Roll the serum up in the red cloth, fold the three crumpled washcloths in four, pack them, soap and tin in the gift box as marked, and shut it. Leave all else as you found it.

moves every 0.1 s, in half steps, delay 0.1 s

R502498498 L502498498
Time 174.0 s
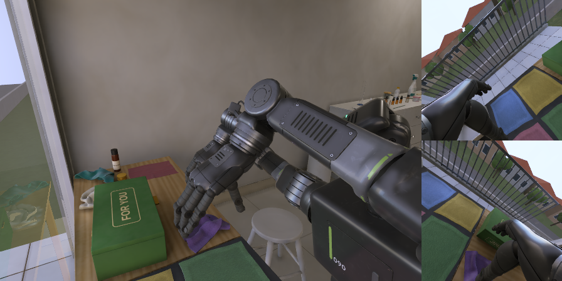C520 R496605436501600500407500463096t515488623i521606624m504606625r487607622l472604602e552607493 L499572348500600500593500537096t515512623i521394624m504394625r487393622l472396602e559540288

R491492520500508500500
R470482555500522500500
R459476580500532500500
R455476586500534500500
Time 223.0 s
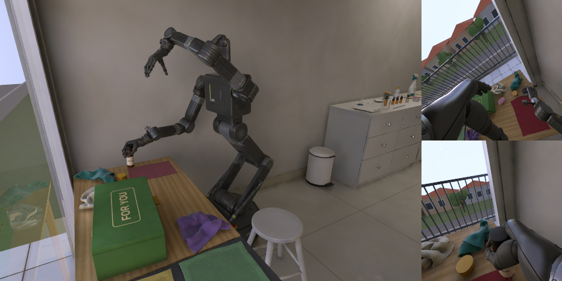C520 R374654601474568432404483520002t516538622i520554623m504557623r488568621l472567610e454634695 L425534613500600500583500556096t515512623i521394624m504394625r487393622l472396602e499508572

R544500494534484499500
R542502494534484501500
R544502494534484499500
R544502494534484499500
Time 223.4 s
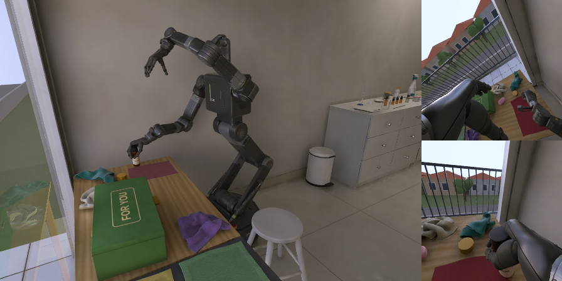C520 R383656601481583448402480504002t516538622i520554623m504556623r488567621l472567610e451632696 L425534613500600500583500556096t515512623i521394624m504394625r487393622l472396602e499508572

R544500494534484499500
R544502492534484499500
R546502492534484499500
R544504492532486501500
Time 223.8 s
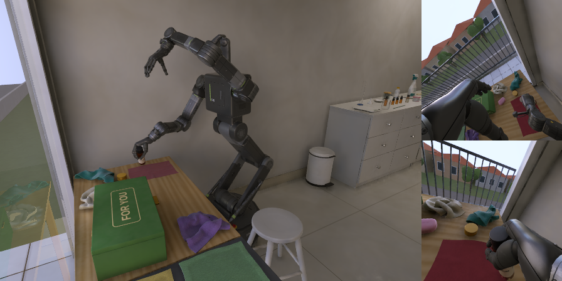C520 R392657600487594469402482488002t516538622i520554623m504556623r488567621l472567610e448630693 L425534613500600500583500556096t515512623i521394624m504394625r487393622l472396602e499508572

R544504492534486501500
R546504492534484499500
R546504492534484499500e487488472
R546506494534486499500e481484473
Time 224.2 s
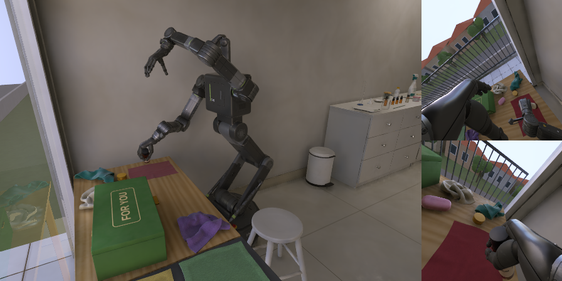C520 R402659600489599491405487473002t516538622i520554623m504556623r488567621l472567610e447629688 L425534612500600500583500556096t515512623i521394624m504394625r487393622l472396602e499508572

R544504492534486499500e485484469
R544504492534484499500e493488464
R546506492534484499500
R544506494532486499500
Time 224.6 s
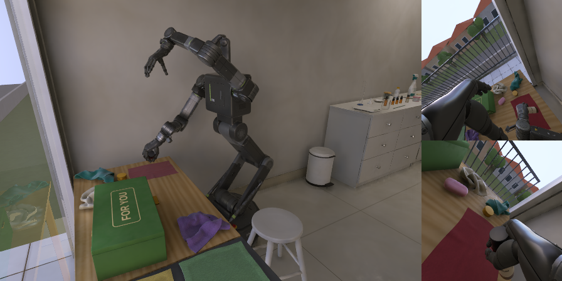C520 R410661600489599512408494462002t516538622i520554623m504556623r488567621l472567610e445626682 L425534612500600500583500556096t515512623i521394624m504394625r487393622l472396602e499508572

R528500495518492499500
Rt499512496i500498499r500499500
R502498502502500500500
hold
